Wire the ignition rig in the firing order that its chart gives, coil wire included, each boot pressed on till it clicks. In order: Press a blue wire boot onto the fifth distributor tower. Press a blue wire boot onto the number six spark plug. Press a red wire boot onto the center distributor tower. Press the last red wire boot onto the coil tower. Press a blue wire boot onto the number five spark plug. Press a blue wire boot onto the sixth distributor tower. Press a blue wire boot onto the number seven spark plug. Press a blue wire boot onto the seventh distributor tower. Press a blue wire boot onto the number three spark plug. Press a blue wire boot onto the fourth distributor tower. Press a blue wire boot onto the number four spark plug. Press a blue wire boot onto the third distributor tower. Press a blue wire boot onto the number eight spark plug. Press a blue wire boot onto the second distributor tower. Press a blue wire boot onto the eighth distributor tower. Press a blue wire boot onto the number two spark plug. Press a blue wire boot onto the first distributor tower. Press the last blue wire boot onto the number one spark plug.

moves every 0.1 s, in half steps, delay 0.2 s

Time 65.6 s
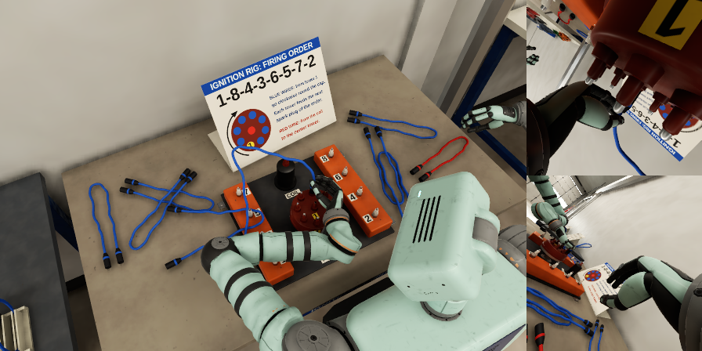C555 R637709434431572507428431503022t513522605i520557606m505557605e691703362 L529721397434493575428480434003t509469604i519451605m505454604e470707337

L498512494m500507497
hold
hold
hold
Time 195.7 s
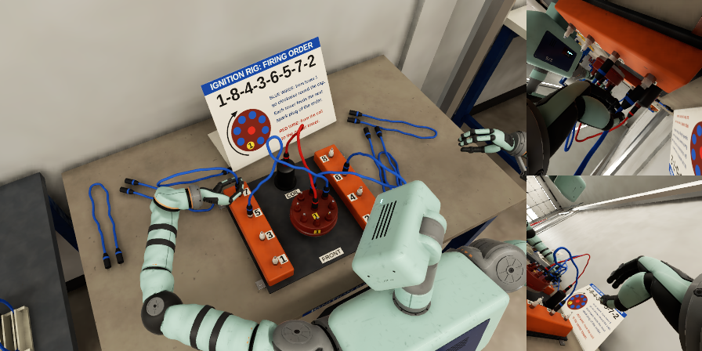C555 R626704413414548514452413502022t512522604i520557605m505557605e696709340 L474729404555505583418483555000t514465603i519451605m505453605e440716309

L499518498
L497522500
L496524498
L496520498
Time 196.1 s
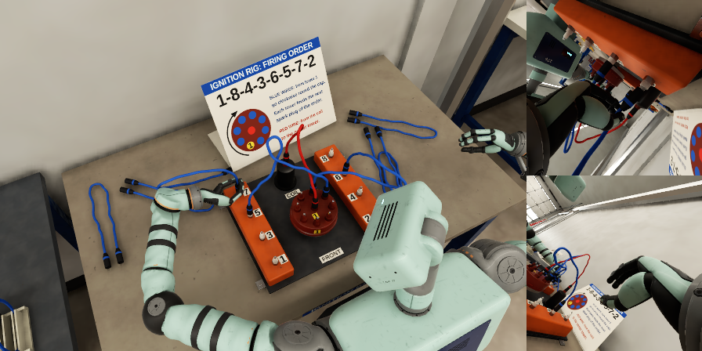C555 R627704413414548514452412502022t512522604i520557605m505557605e696709340 L475730404555505583418483555000t514465603i519451605m505453605e440717309

L497512497
hold
hold
hold
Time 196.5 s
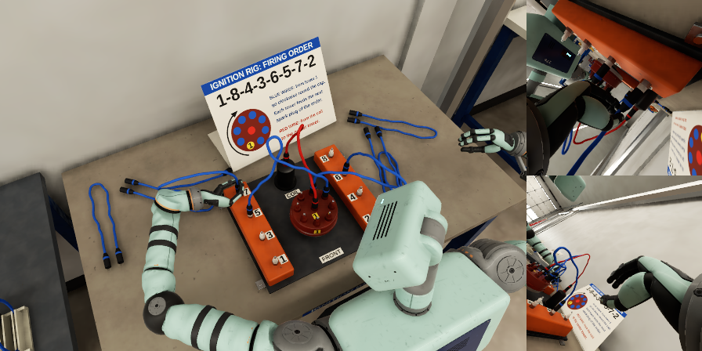C555 R626704413414548514452413502022t512522604i520557605m505557605e696709340 L474732404555505583418483555001t513466603i519450605m505453604e440717309

hold
L499506498t502490496i499508497m500505497
L499502498t501498499i500503499m500500499
Lt500509502i501495500m500492501
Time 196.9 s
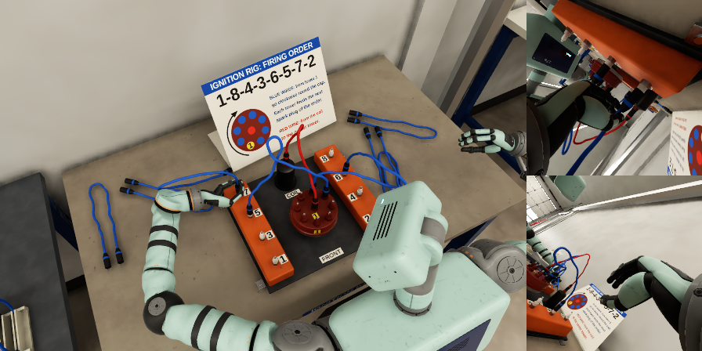C555 R626704413414548514452413502022t512522604i520557605m505557605e696709340 L474732404555505583418483555001t513466603i519450605m505453604e440717309

Lt500512502i501493500m501490501
Lt501512502i501493500m501491501
Lt501507500
Lt500502500i500499500m500499500
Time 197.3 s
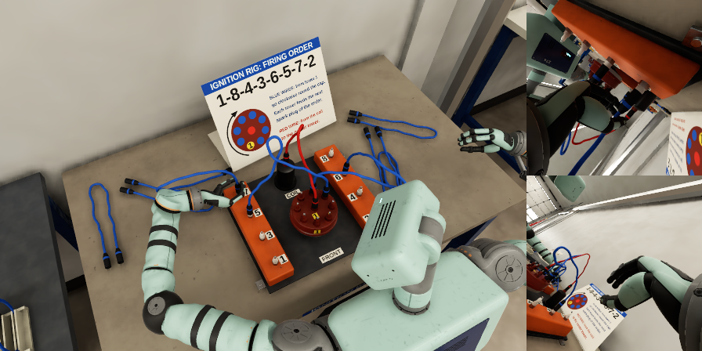C555 R626704414414548514451413503022t512522604i520557605m505557605e696709340 L474733404555506583418484555019t512476604i520444605m506445605e440717309

L499496496
L489496483
L480496470501500502500
L480494470499498511500
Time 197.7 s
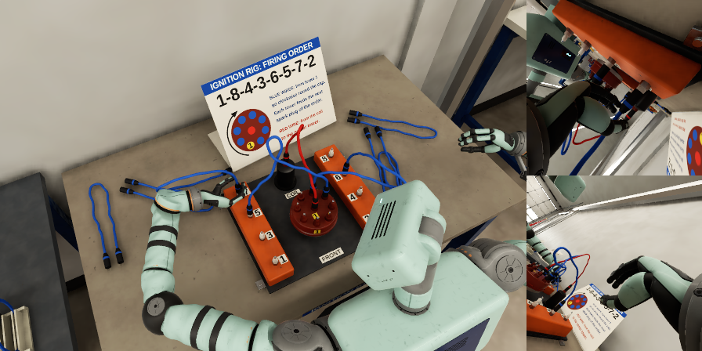C555 R626704413414548514452413502022t512522604i520557605m505557605e696709340 L473732403555506583418483555023t513479604i520443605m506443605e439717308

L484492477496496524500
L490490488496494532500
L492490494496494535500
L492490496496494535500
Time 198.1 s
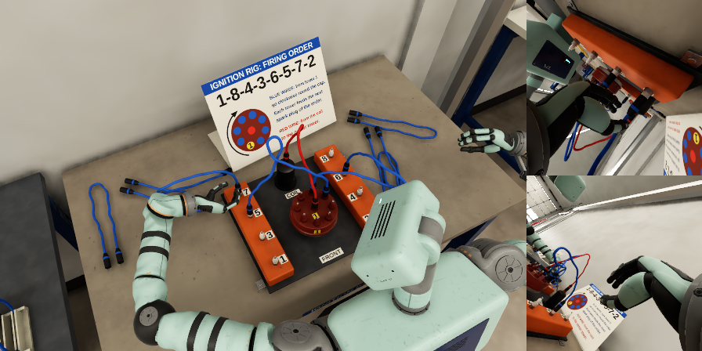C555 R626703413414548514452413502022t512522604i520557605m505557605e696709340 L469731398551516585420472553022t513478604i520443605m506443605e437711302

L493490498496494535500
L493490498496492535500
L493492498496492535500
L494492500496492535500
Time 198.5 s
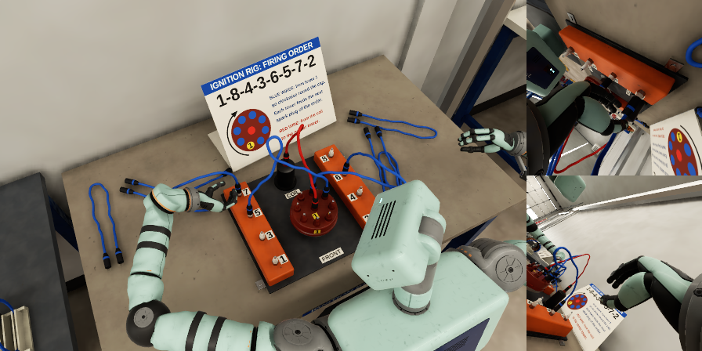C555 R626704413414548514452413502022t512522604i520557605m505557605e696709340 L467730398540531586428453550022t513478604i520443605m506443605e437703300

L494492500496494535500
L496492498496494535500
L496494498494492536500
L496496498494492536500
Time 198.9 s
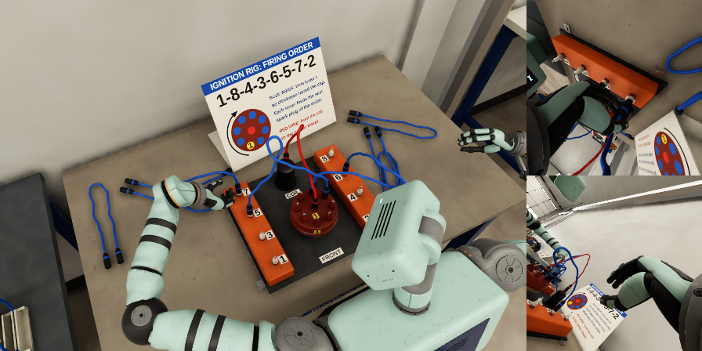C555 R626704413414548514452413502022t512522604i520557605m505557605e696709340 L466730398526543587440436549022t513478604i520443605m506443605e437696300

L495496497496492535500
L496496495496492535500
L496498495496492535500
L496498495497492537500
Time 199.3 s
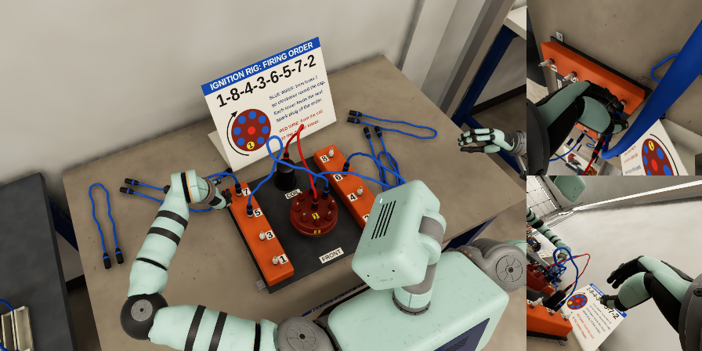C555 R626704413414548514452413502022t512522604i520557605m505557605e696709340 L464730398505551586459423548022t512478604i520443605m506443605e438690302

L496500495497492537500
L496500495497490534500
L495502494497490534500
L492502491498492535500
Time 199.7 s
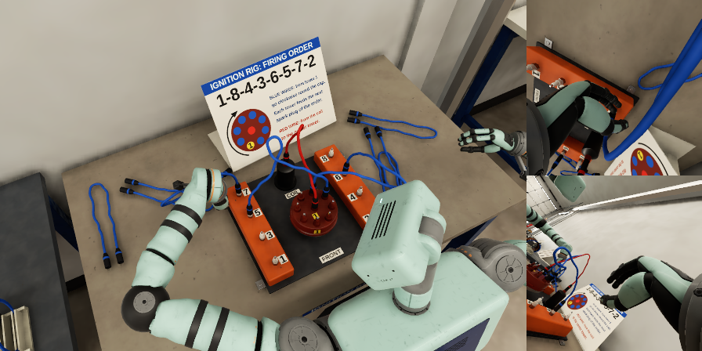C555 R626704413414548514452413502022t512522604i520557605m505557605e696709340 L462730398488552585475416548022t513478604i520443605m506443605e440686305

L492502491498492535500
L489504491497492537500e511482525
L485504489498492535500e514482522
L480504488498492535500
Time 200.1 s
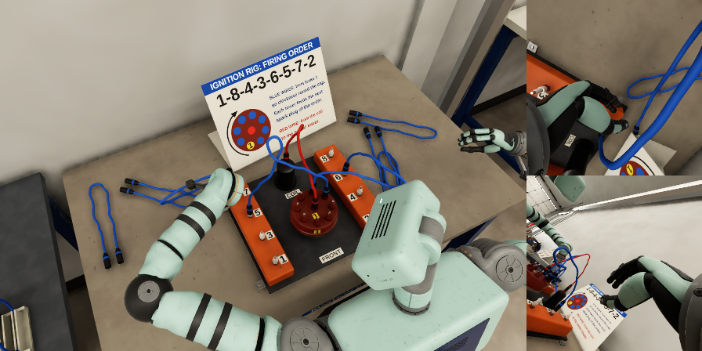C555 R626704413414548514452413502022t512522604i520557605m505557605e696709340 L460731396469547583496413548022t512478604i520443605m506443605e442683309

L474506488501494536500
L465504490501496533500
L460502492502496530500
L463500500502498522500
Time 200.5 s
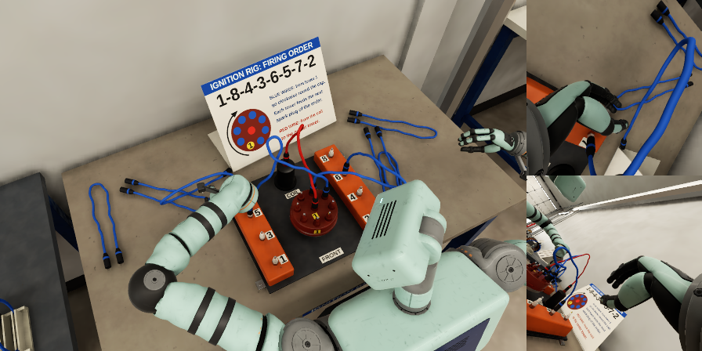C555 R626704413414548514452413502022t512522604i520557605m505557605e696709340 L453732394455537581517414548022t513478604i520443605m506443605e443681311

L473502505500500513500
L485500504501500507500
hold
hold
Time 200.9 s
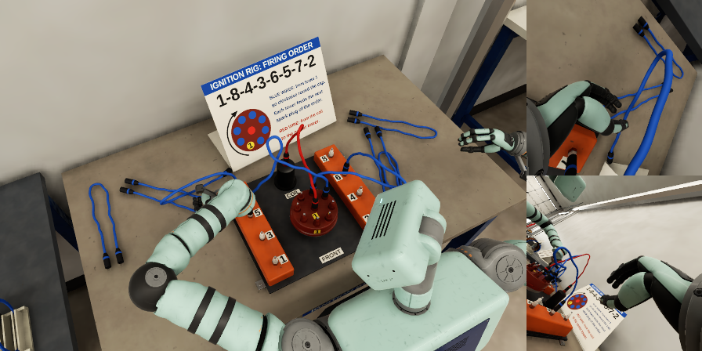C555 R626704413414548514452413502022t512522604i520557605m505557605e696709340 L447733395450530581527416548022t513478604i520443605m506443605e443681312

hold
L493504504t500502500i500498500m500498500
L486508512502502499500
L486510514
L486510514
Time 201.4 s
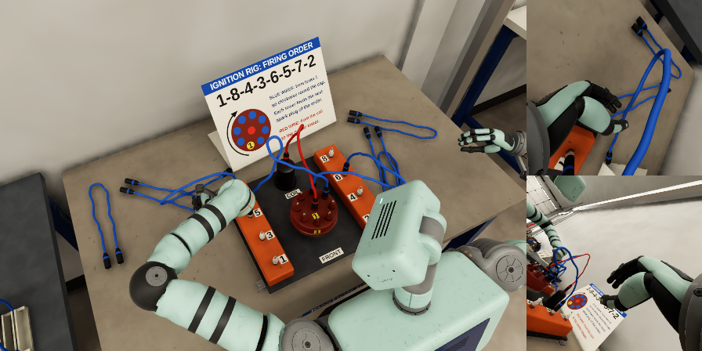C555 R626704413414548514452413502022t512522604i520557605m505557605e696709340 L446733396450530581527416547024t512479604i520442605m506443605e443682312

L486510514
L487508513
L492504506
hold
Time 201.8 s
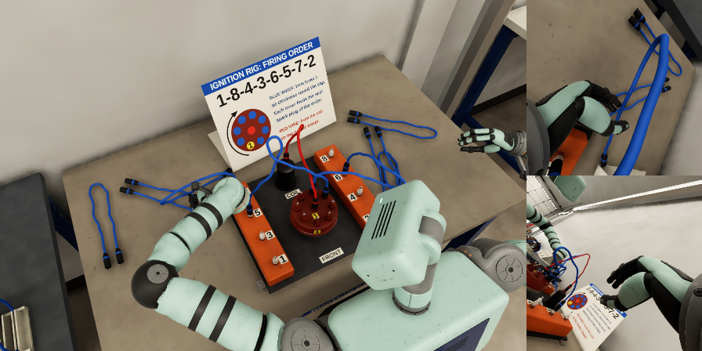C555 R626704413414548514452413502022t512522604i520557605m505557605e696709340 L443736401451530582527416547026t512480604i520441605m506441605e443684314

hold
Lt500497500i500502500m500503500
Li500501500m500501500
Lt501493499i500503500m500503499
Lt500497500i500503500m500502500
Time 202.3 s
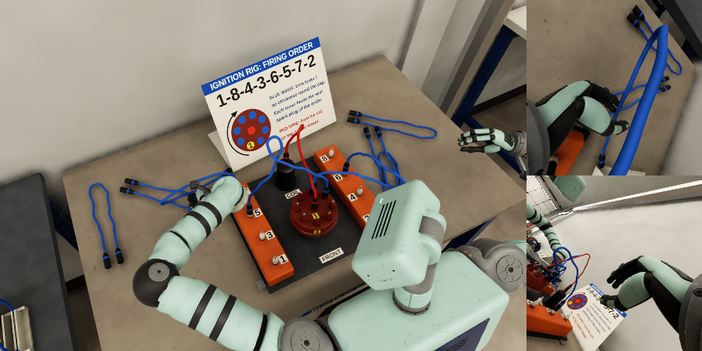C555 R626704413414548514452413502022t512522604i520557605m505557605e696709340 L443737401451530582527416547024t512479604i520442605m506443605e443684315

Lt500497500i500501500m500502500
Lt500501500i500501500
Lt500498500i500502500m500501500
Lt500494498i499504499m500503499
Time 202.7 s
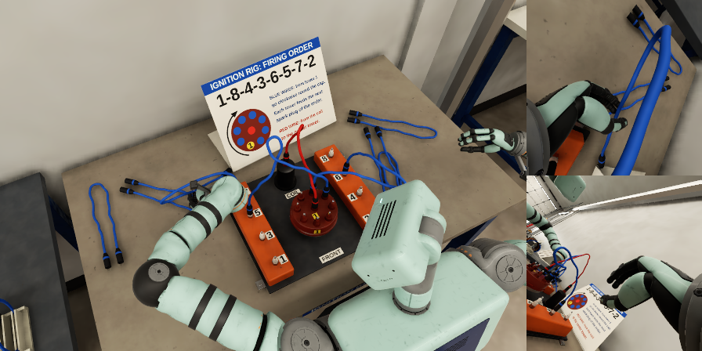C555 R626704413414548514452413502022t512522604i520557605m505557605e696709340 L443737401451530582527416547017t513475604i520444605m506445605e443684315

Lt500496500i500504500m500505500
Li500504500
Lt500499501m500504500
Lt500498500i500504500m500505500
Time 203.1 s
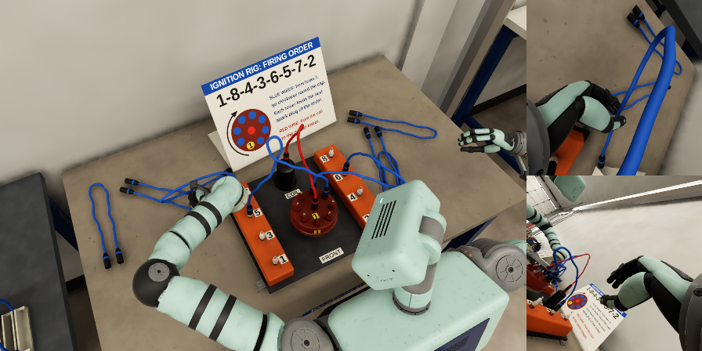C555 R626704413414548514452413502022t512522604i520557605m505557605e696709340 L443737401451530582527416547010t513471604i520449605m506449605e443684315

Lt500497500i500504500m500505500
Lt500496500i500504500m500505500
Li500505500m500505500
Lt500495500i500505500m500506500
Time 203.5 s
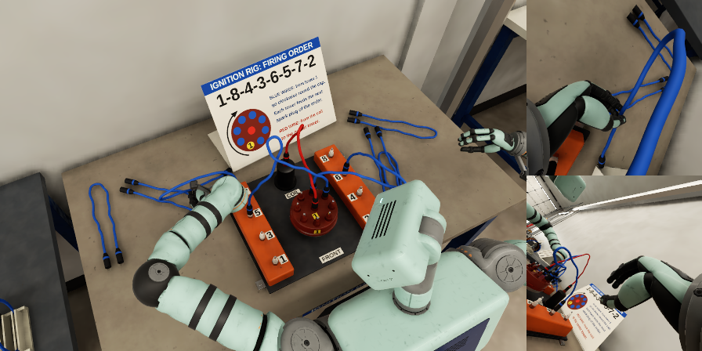C555 R626704413414548514452413502022t512522604i520557605m505557605e696709340 L443737401451530582527416547004t513470605i520452605m506454606e443684315

Lt500494499i500506499m500507499
Lt500498499i500507499m499507499
Li499507498
Lt499493498i498503499m499505498
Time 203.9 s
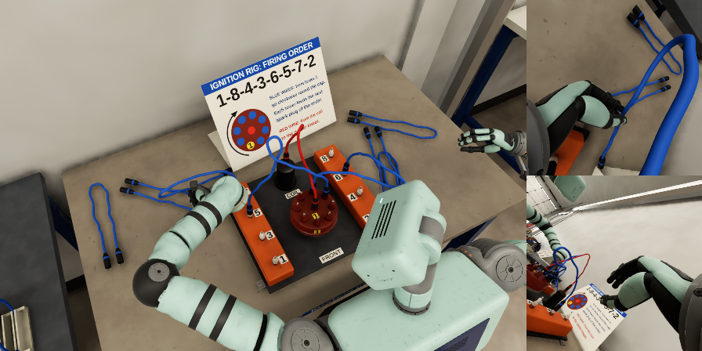C555 R626704413414548514452413502022t512522604i520557605m505557605e696709340 L443737401451530582527416547003t513472606i522456606m506458607e443684315

Lt500487497i498503499m499505497
Lt501482495i498505498m499506496
Lt501482494m499507495
Li498507497m499508495
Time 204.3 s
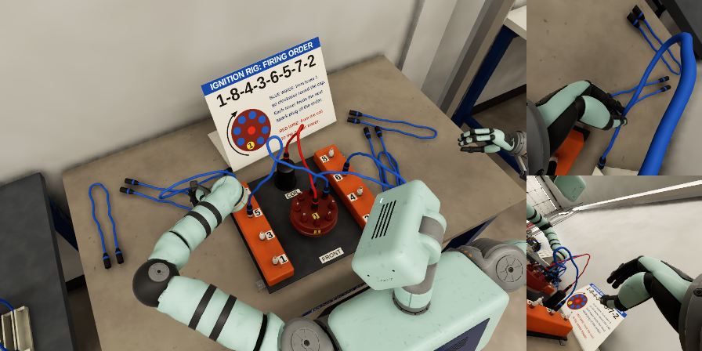C555 R626704413414548514452413502022t512522604i520557605m505557605e696709340 L443737401451530582527416547002t513472606i521456606m505458607e443684315

hold
hold
Lt501484495
hold
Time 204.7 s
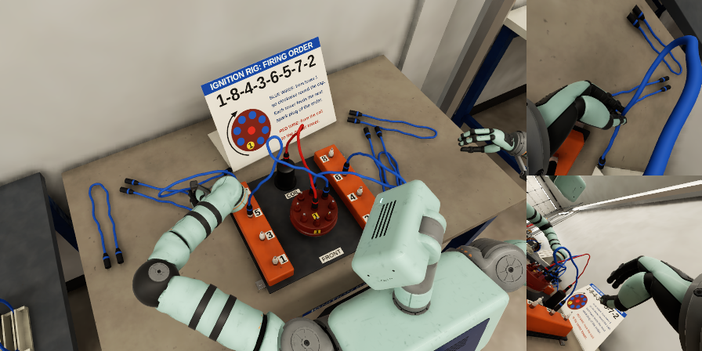C555 R626704413414548514452413502022t512522604i520557605m505557605e696709340 L443737401451530582527416547002t513471605i521455606m504458606e443684315

Lt501485495i498507497m500507496
Lt500492497i499500499m501500498
Lt500504499i500491500m501489499
Lt499510499i501483500m501484499
Lt499512499i499486499m500484499
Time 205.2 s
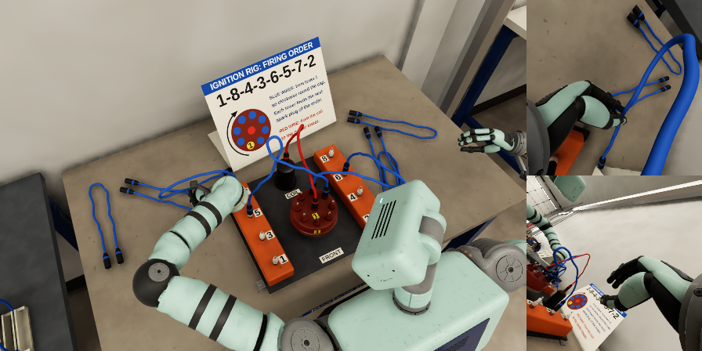C555 R626704413414548514452413502022t512522604i520557605m505557605e696709340 L443737401451530582527416547003t513470605i521454606m505456606e443684315

Lt500509500i499492499m500491500
Lt500504500i499499500
hold
hold
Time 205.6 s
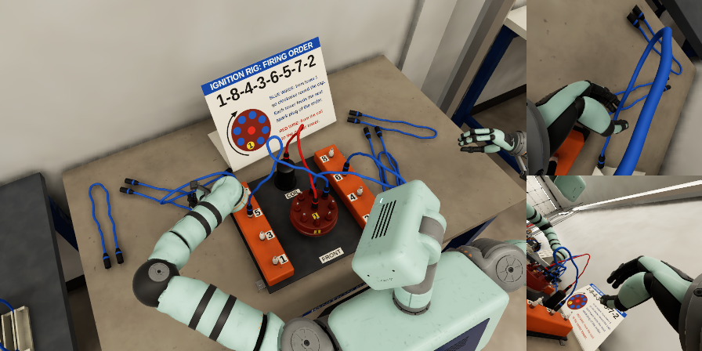C555 R626704413414548514452413502022t512522604i520557605m505557605e696709340 L443737401451530582527416547028t513481604i520440605m505440605e443684315

hold
hold
hold
L500500497504490505500
L502504496506480510500
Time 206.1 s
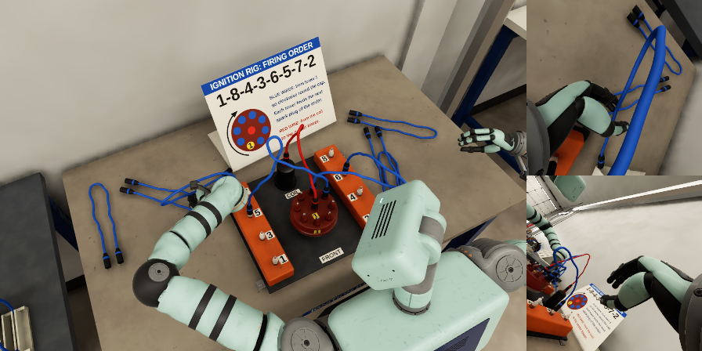C555 R626704413414548514452413502022t512522604i520557605m505557605e696709340 L443737401451530582527416547029t513482604i520440606m505440605e443684315

L503504495509476514500
L502504496509476514500e521490537
L500502497505484509500
hold
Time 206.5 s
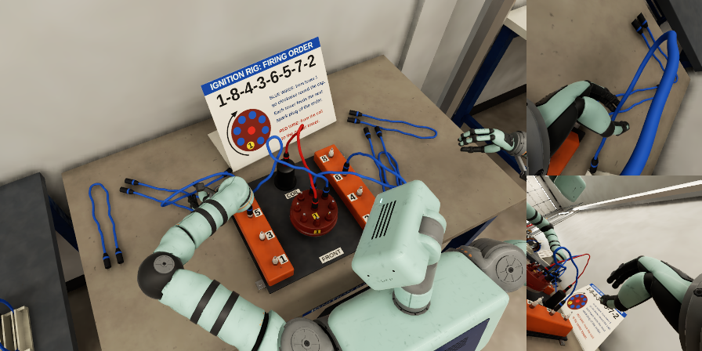C555 R626704413414548514452413502022t512522604i520557605m505557605e696709340 L443738400438522575527416547029t513482604i520441606m505440605e447684321

L499496496
Lt500497500i500504500m500503500
Lt500494500i500505500m500505500
Lt500498500i500502500m500501500
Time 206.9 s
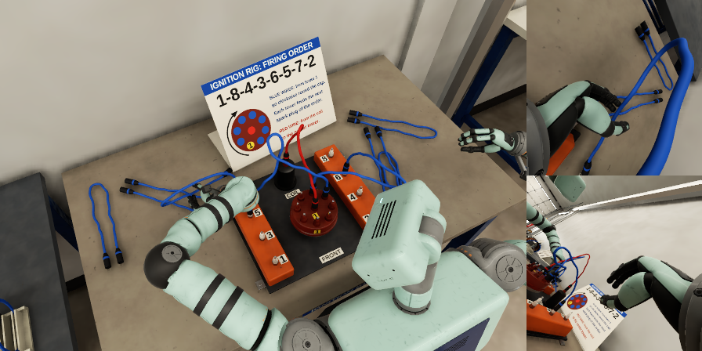C555 R626704413414548514452413502022t512522604i520557605m505557605e696709340 L443738400434519572527416547028t513482604i520441606m505440605e448683323

Lt500494499i500503499m500502499
Lt500499500i500504500m500503500
Lt500496500i500506500m500505500
Li500505500
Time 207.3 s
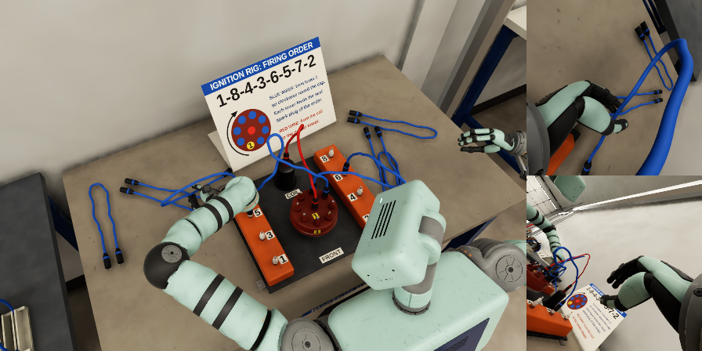C555 R626704413414548514452413502022t512522604i520557605m505557605e696709340 L443738400434519572527416547018t513476604i520446605m505444605e448683323

Lt500497500i500506499m500505500
Lt500496500i500506500m500505500
Li500505500m500505500
Lt500496500i500505500m500505500
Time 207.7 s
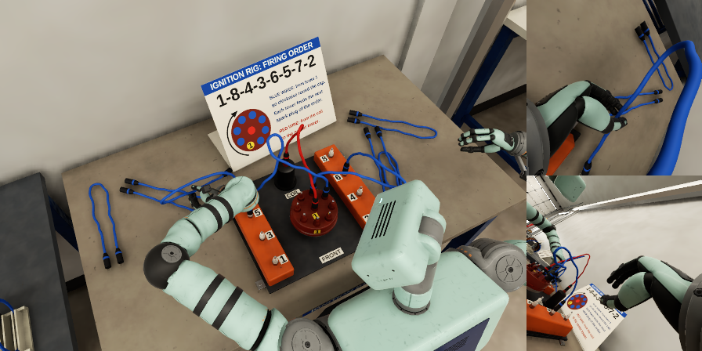C555 R626704413414548514452413502022t512522604i520557605m505557605e696709340 L443738400434519572527416547009t513473604i520453605m505450605e448683323

Lt500496500i500506499m500505500
Lt500495500i500506499m500505500
Lt500494499i499507498m500506499
Lt500498499i499503499m500507499
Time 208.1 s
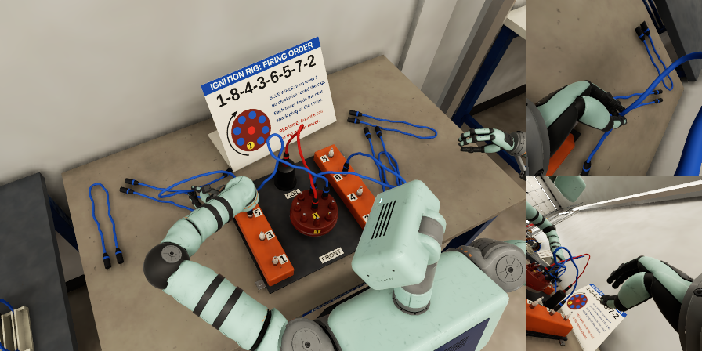C555 R626704413414548514452413502022t512522604i520557605m505557605e696709340 L443738400434519572527416547004t513472605i521456606m506455606e448683323

Lt500495499i498503499m500504499
Lt500490497i498505498m499504497
Lt501485496i497507497m499505496
Lt501483495i497508497m499506496
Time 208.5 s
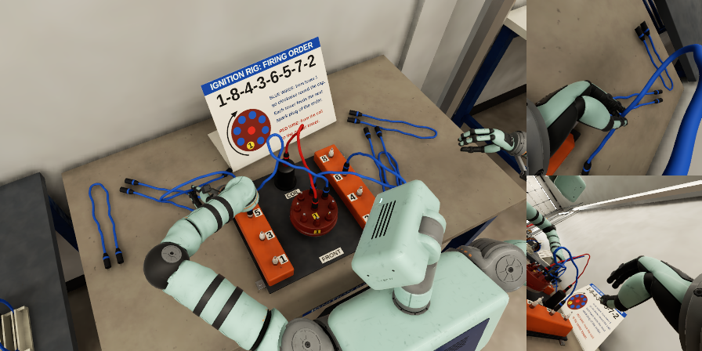C555 R626704413414548514452413502022t512522604i520557605m505557605e696709340 L443738400434519572527416547003t513473605i521457606m506457606e448683323

hold
hold
Lt501485495
hold
